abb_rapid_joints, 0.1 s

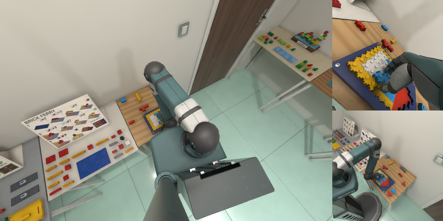R joints -17 81 131 -72 -4, 348 103 41, 5 -3 -100, 94 35 4, 39, tips 16 18 124, 21 73 125, 3 72 126. Torso joints 825. Base. Camera -2 157 994, 40 -11 -91, -27 -96 0
MoveAbsJ [-17.2,80.9,131.2,-71.6,-3.9], vmax, fine, tool0;
g_MoveTo 39.4;
Set_thumb [16.3,18.3,124.2];
Set_index [20.9,73.3,125.4];
Set_middle [3.4,72.1,126.3];
Set_torso [824.9];
Set_base [0.0,0.0,0.0];

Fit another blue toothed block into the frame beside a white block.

MoveAbsJ [-17.2,81.1,131.1,-71.4,-3.8], vmax, fine, tool0;
g_MoveTo 25.0;
Set_thumb [12.8,18.2,125.8];
Set_index [19.1,70.2,126.1];
Set_middle [3.4,68.1,125.3];
Set_base [-0.1,0.0,0.0];
